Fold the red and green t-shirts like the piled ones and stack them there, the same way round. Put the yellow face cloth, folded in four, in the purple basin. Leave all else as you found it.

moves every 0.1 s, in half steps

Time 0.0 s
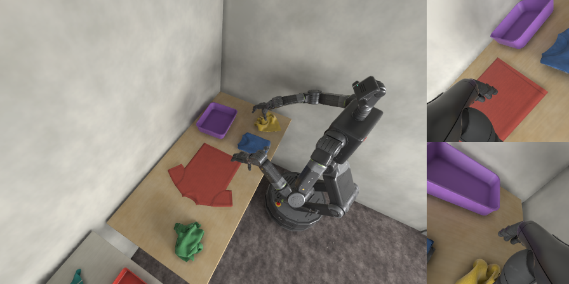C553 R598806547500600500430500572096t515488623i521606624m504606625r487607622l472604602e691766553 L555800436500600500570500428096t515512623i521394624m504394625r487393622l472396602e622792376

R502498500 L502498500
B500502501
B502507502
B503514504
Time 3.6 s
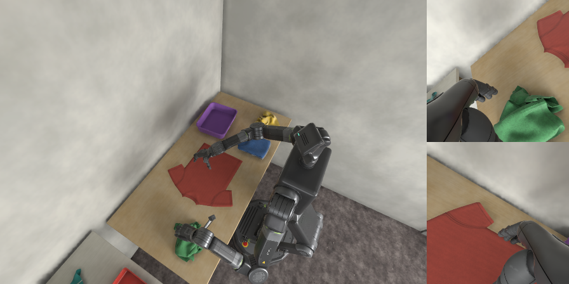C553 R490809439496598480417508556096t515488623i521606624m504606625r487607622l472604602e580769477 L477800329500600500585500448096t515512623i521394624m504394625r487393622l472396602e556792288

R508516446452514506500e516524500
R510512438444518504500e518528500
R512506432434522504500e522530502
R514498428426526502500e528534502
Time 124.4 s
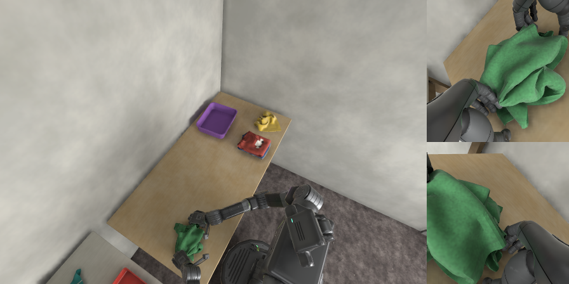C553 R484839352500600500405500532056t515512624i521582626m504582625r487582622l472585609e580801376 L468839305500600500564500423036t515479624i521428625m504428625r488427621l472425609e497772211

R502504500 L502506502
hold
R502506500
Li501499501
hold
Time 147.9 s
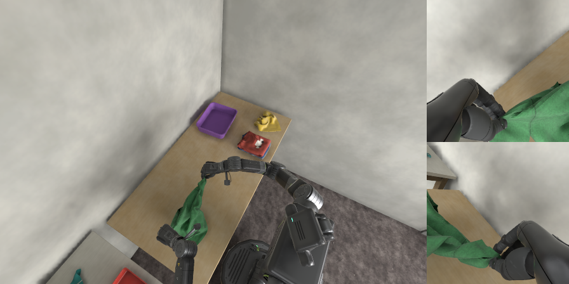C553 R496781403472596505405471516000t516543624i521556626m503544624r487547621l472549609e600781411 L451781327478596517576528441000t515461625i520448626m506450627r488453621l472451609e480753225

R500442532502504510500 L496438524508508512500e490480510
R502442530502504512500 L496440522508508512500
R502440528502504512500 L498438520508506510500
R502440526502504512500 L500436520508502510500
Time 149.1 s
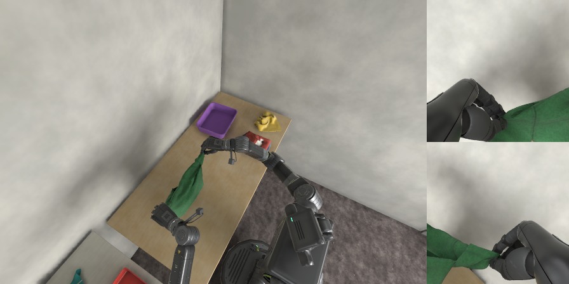C553 R496742420449585513418448521000t515543624i521556626m503544624r487547621l472549609e596769418 L449742340460585534565553445000t515461625i520448626m506450627r488453621l472451609e475742236

R504438516502504510500 L502438514506500510500
R504440514502504510500 L504440514506500508500
R504462508 L504462506
R502484502 L504484500502500502500
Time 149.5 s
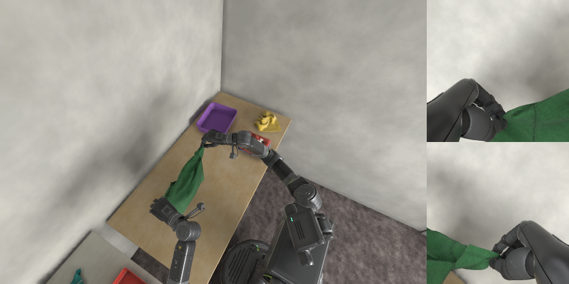C553 R496733423445582515421443522000t515543624i521556626m503544624r487547621l472549609e593765420 L449732343456582537562557447000t515461625i520448626m506450627r488453621l472451609e474739240

L502498498
hold
hold
hold
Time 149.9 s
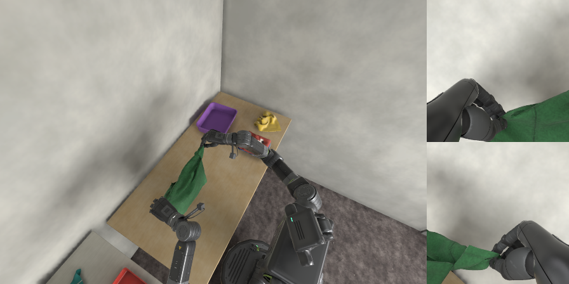C553 R496733423445582515421443522000t515543624i521556626m503544624r487547621l472549609e593765420 L449733343456582537562558447000t515461625i520448626m506450627r488453621l472451609e474739240

hold
L502498496
hold
hold
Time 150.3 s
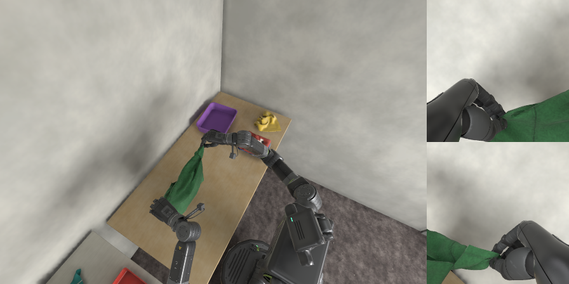C553 R496733423445582515421443522000t515543624i521556626m503544624r487547621l472549609e593765420 L449733343456582537562558447000t515461625i520448626m506450627r488453621l472451609e474739239

hold
R502498498
hold
hold
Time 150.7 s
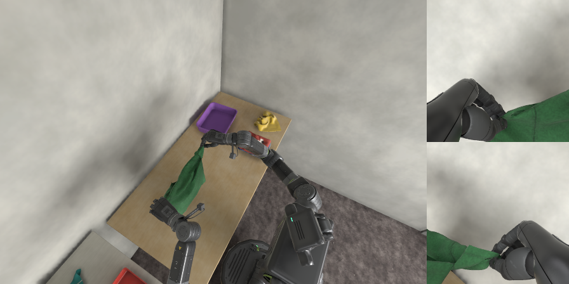C553 R496733423445582515421443522000t515543624i521556626m503544624r487547621l472549609e593765420 L449733343456582537562558447000t515461625i520448626m506450627r488453621l472451609e474739239

hold
hold
hold
hold
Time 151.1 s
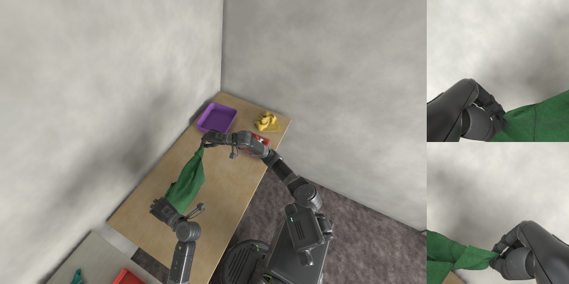C553 R496733423445582515421443522000t515543624i521556626m503544624r487547621l472549609e593765420 L449733343456582537562558447000t515461625i520448626m506450627r488453621l472451609e474739239

hold
hold
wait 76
B505494500
B513484500
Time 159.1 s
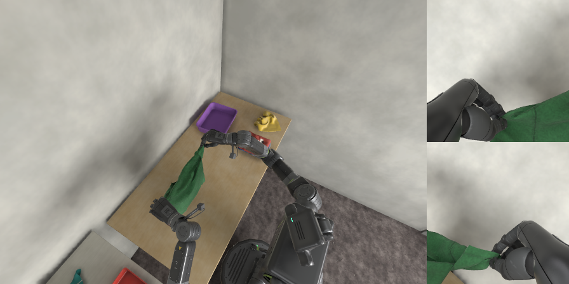C553 R496732423445582516421443522000t515543624i521556626m503544624r487547621l472549609e593765421 L449732343456581538562558447000t515461625i520448626m506450627r488453621l472451609e474739240

R500500506500500500500 B522473501
R500506516 B530463501
B535457501
L500500508 B536456501
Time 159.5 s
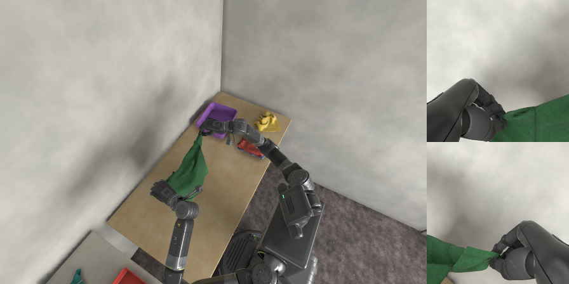C553 R493733446445582515421443522000t515543624i521556626m503544624r487547621l472549609e591765440 L446733366456582537562558447000t515461625i520448626m506450627r488453621l472451609e471739260

B534458501
B529464501
B521474501
B511486501
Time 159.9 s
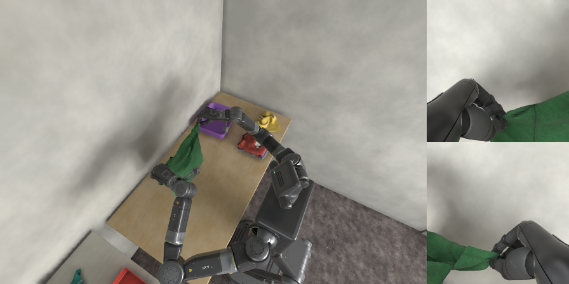C553 R489733464445582515421443522000t515543624i521556626m503544624r487547621l472549609e587765460 L443733384456582537562557447000t515461625i520448626m506450627r488453621l472451609e469739278

hold
hold
hold
hold
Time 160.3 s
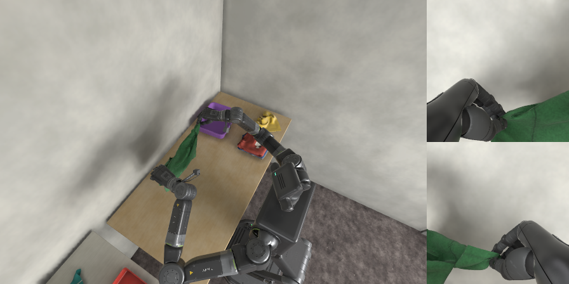C553 R490732462445582515421443521000t515543624i521556626m503544624r487547621l472549609e587765461 L444732381456582537562558447000t515461625i520448626m506450627r488453621l472451609e469739279

hold
hold
hold
hold
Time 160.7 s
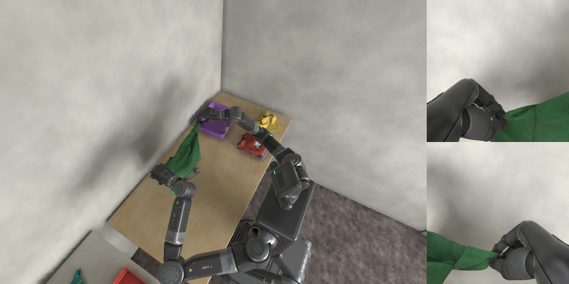C553 R489733463445582515421443522000t515543624i521556626m503544624r487547621l472549609e587765461 L443733383456582537562558447000t515461625i520448626m506450627r488453621l472451609e469739280

hold
hold
hold
hold
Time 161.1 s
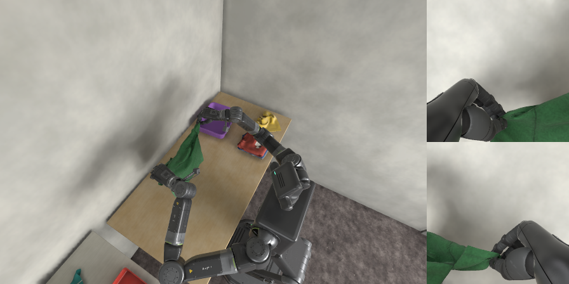C553 R489733463445582515421443522000t515543624i521556626m503544624r487547621l472549609e587765461 L443732383456582537562558447000t515461625i520448626m506450627r488453621l472451609e469739280

hold
hold
R486498502 L484496500
R470500508500502502500 L464496500
